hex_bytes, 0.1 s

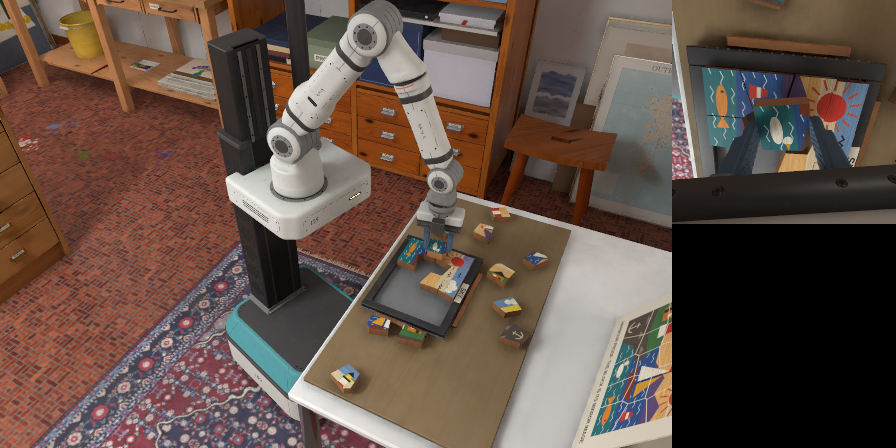R 225 992 1066, 0 100 0, 94 0 -33, 48. Base. Camera 1078, -3 65 76, 100 4 0

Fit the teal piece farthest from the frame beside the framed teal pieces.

73373881D8027FF8A6A95800800800
